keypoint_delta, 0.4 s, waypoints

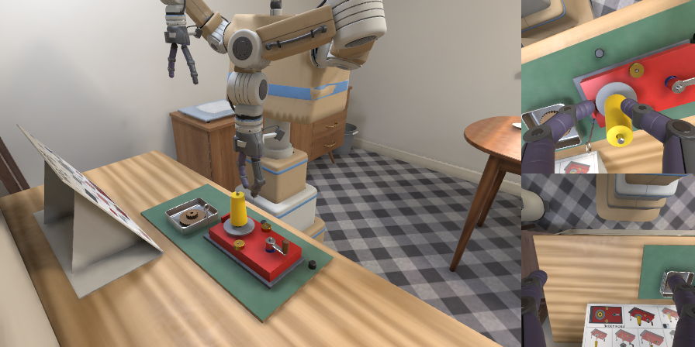R -251 184 1022, 0 100 0, 68 0 -73, 126, tips 0 -74 146, 0 74 147. L -27 372 636, 0 100 1, 47 1 -88, 27, tips 0 22 145, 0 -22 146. Base. Camera 522, 0 47 88, 100 0 0

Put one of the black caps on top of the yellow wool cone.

R500500500i500500500 L531571535509499510495499489t500501501i500500501 B500500500
